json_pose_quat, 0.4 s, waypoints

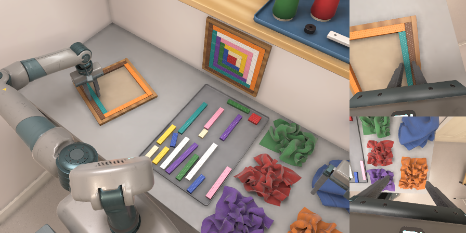R 519 -333 282, 0 0 -100, 0 -100 0, 128. L 383 690 30, 0 0 -100, -98 22 0, 31. Camera -31 -240 1172, 42 41 -81, 70 -72 -1
{"right": {"position": [0.519, -0.333, 0.282], "rotation": [0.001, 1.000, 0.000, -0.001], "gripper": 0.128}, "left": {"position": [0.383, 0.690, 0.030], "rotation": [0.001, -0.626, 0.780, 0.002], "gripper": 0.031}}

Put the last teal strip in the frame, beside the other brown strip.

{"right": {"position": [0.520, -0.333, 0.282], "rotation": [0.000, 1.000, 0.000, -0.001]}, "left": {"position": [0.385, 0.685, 0.052], "rotation": [0.001, -0.636, 0.772, -0.002]}}
